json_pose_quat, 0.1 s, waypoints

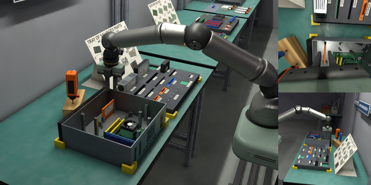R 696 154 139, 0 0 -100, -99 -12 0, 22. Base. Camera 92 1221 800, 35 -80 -49, -91 -42 3
{"arm": {"position": [0.696, 0.154, 0.139], "rotation": [0.001, 0.747, -0.664, 0.002], "gripper": 0.022}, "base": [0.000, 0.000, 0.000]}

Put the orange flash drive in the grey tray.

{"arm": {"position": [0.695, 0.172, 0.133], "rotation": [0.001, 0.709, -0.706, 0.002]}}
